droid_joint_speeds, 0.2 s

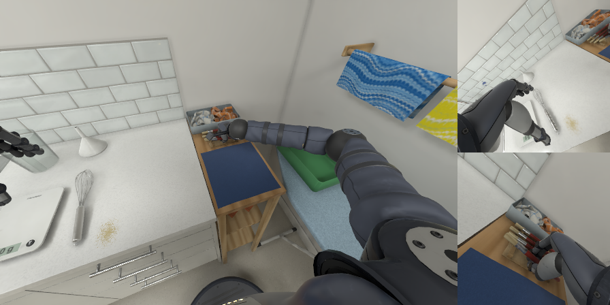R joints 70 42 -83 91 29 -54 67, 679 -201 936, 24 0 -97, 97 -1 24, 0, tips 16 39 122, 23 51 124, 6 49 123, -10 43 56, -22 42 51. L joints 92 70 -55 128 82 -98 54, 434 277 1201, 0 0 -100, -100 0 0, 96, tips 15 12 123, 21 -106 124, 4 -106 125, -13 -107 122, -28 -104 102. Torso joints 727. Base. Head -20 46. Camera 126 -28 1440, 66 -24 -72, -34 -94 0

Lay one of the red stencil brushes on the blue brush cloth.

[0.03, 0.01, 0.02, 0.03, 0.04, -0.04, -0.02, 1.00, -0.001, 0.010, -0.002, 0.000, -0.008, 0.001, 0.000, -0.008, 0.001, 0.001, -0.002, 0.006, -0.002, 0.000, 0.005, 0.00, 0.00, 0.00, 0.00, 0.00, 0.00, 0.00, 0.00, 0.000, 0.000, 0.000, 0.000, 0.000, 0.000, 0.000, 0.000, 0.000, 0.000, 0.000, 0.000, 0.000, 0.000, 0.000, 0.000, 0.000, 0.000, 0.00, 0.00, 0.00]
